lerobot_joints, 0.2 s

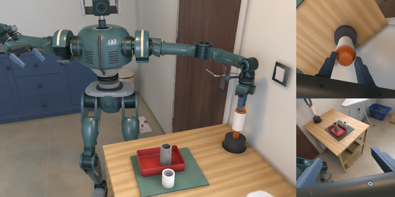R joints 73 103 -48 125 -36 64 -47, 336 -267 457, 35 75 -56, 93 -36 10, 110. L joints 37 87 -30 60 -95 94 -153, 335 696 241, 0 0 -100, -82 58 0, 42. Torso joints 427. Base. Camera 1453 278 859, -89 -2 -46, -2 100 0
{"right_j1.pos": 73.3, "right_j2.pos": 102.5, "right_j3.pos": -47.6, "right_j4.pos": 125.1, "right_j5.pos": -36.5, "right_j6.pos": 64.0, "right_j7.pos": -47.4, "right_grip.pos": 100, "left_j1.pos": 36.7, "left_j2.pos": 86.7, "left_j3.pos": -30.5, "left_j4.pos": 60.3, "left_j5.pos": -95.4, "left_j6.pos": 94.3, "left_j7.pos": -153.4, "left_grip.pos": 38, "t1.pos": 426.8, "forward.pos": 0.0, "left.pos": 0.0, "turn_left.pos": 0.0}

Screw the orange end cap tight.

{"right_j1.pos": 73.3, "right_j2.pos": 102.5, "right_j3.pos": -47.6, "right_j4.pos": 125.1, "right_j5.pos": -36.5, "right_j6.pos": 64.0, "right_j7.pos": -47.4, "right_grip.pos": 100, "left_j1.pos": 36.7, "left_j2.pos": 86.7, "left_j3.pos": -30.4, "left_j4.pos": 60.3, "left_j5.pos": -95.4, "left_j6.pos": 94.3, "left_j7.pos": -144.5, "left_grip.pos": 43, "t1.pos": 426.8, "forward.pos": 0.1, "left.pos": 0.0, "turn_left.pos": 0.0}
